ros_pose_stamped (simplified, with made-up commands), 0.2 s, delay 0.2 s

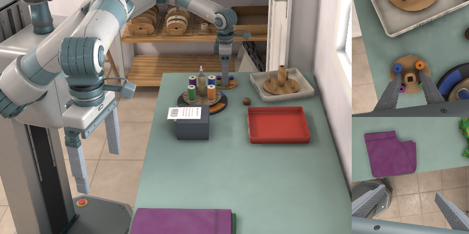R 515 -506 366, 0 0 -100, 0 -100 0, 128. L 473 554 23, 0 0 -100, 28 -96 0, 46. Base. Camera 1014 -1248 1031, -33 78 -53, 93 36 -5
right_pose: {position: {x: 0.5149, y: -0.5057, z: 0.3656}, orientation: {x: 1.000, y: 0.000, z: -0.002, w: 0.000}}
right_gripper: {position: 0.1280}
left_pose: {position: {x: 0.4732, y: 0.5535, z: 0.0226}, orientation: {x: -0.990, y: -0.142, z: 0.002, w: 0.002}}
left_gripper: {position: 0.0457}
base: {forward: 0.0000, left: 0.0000, turn_left: 0.000}

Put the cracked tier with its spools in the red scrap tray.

right_pose: {position: {x: 0.5147, y: -0.5057, z: 0.3657}, orientation: {x: 1.000, y: 0.000, z: -0.001, w: 0.000}}
left_pose: {position: {x: 0.4711, y: 0.5461, z: 0.0647}, orientation: {x: -0.990, y: -0.143, z: 0.002, w: 0.002}}
base: {forward: 0.0000, left: -0.0001, turn_left: 0.000}
